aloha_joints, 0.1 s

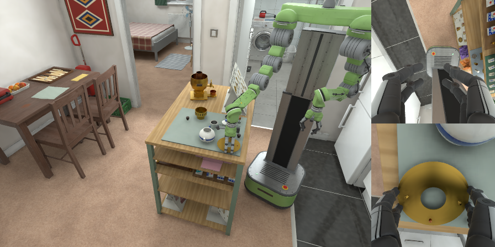R joints 3 23 30 30 149 100 -63, 610 -231 879, 0 0 -100, -87 -49 0, 126, tips 19 -73 146, 18 74 146, -18 75 145, -18 -74 146. L joints -21 -45 25 125 132 132 -117, 236 133 935, 0 0 -100, 0 -100 0, 40, tips 18 28 146, 18 -28 146, -18 -28 146, -18 28 146. Torso joints 844. Base. Camera 1587 211 1794, -63 -51 -58, -62 78 -2
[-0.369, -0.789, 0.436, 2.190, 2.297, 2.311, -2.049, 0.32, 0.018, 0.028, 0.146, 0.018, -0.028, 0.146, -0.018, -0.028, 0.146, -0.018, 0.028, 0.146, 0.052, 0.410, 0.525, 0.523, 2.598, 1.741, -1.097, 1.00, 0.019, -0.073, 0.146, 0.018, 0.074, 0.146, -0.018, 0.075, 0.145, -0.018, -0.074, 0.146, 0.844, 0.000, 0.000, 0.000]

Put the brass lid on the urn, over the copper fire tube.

[-0.368, -0.787, 0.439, 2.187, 2.294, 2.316, -2.053, 0.32, 0.018, 0.028, 0.146, 0.018, -0.027, 0.146, -0.018, -0.027, 0.146, -0.018, 0.027, 0.146, 0.053, 0.411, 0.516, 0.522, 2.606, 1.727, -1.096, 0.93, 0.019, -0.050, 0.151, 0.018, 0.032, 0.152, -0.018, 0.031, 0.152, -0.018, -0.030, 0.152, 0.843, 0.000, 0.000, 0.000]
